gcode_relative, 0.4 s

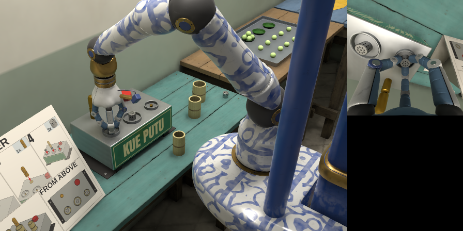R 466 183 877, 0 0 -100, 15 99 0, 18, tips 0 -17 146, 16 8 146, -14 8 146. Base. Camera -276 788 1573, 52 -63 -57, -77 -63 0

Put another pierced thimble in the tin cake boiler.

G91 G1 X0.0 Y0.0 Z0.0 A0.0 B0.0 C0.0 S22.1
M100 (thumb) 0.0 -8.7 2.2
M100 (index) 10.5 4.9 3.4
M100 (middle) -8.3 5.1 3.2
